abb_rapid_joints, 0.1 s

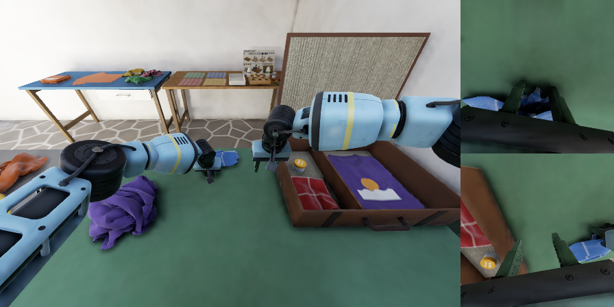R joints 125 27 -113 93 -86 68 -115, 549 -124 971, 17 1 -99, -1 100 1, 51. L joints 106 8 -120 55 87 -50 56, 662 95 816, 33 -1 -94, -1 100 -1, 42. Torso joints 454. Base. Head 0 41. Camera 169 0 1377, 75 0 -66, 0 -100 0
T_ROB_R: MoveAbsJ [125.5,26.5,-113.2,93.5,-86.3,68.2,-115.3], vmax, fine, tool0;
T_ROB_R: g_MoveTo 50.6;
T_ROB_L: MoveAbsJ [105.7,7.8,-119.6,54.9,87.1,-49.7,55.5], vmax, fine, tool0;
T_ROB_L: g_MoveTo 41.8;
Set_torso [454.2];
Set_base [0.0,0.0,0.0];
Set_head [-0.1,41.4];

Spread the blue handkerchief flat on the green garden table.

T_ROB_R: MoveAbsJ [125.3,26.3,-113.2,93.1,-86.2,68.2,-115.6], vmax, fine, tool0;
T_ROB_L: MoveAbsJ [104.6,7.0,-119.2,52.5,87.4,-49.4,54.0], vmax, fine, tool0;
Set_base [-0.2,0.1,0.0];
Set_head [-0.1,41.5];
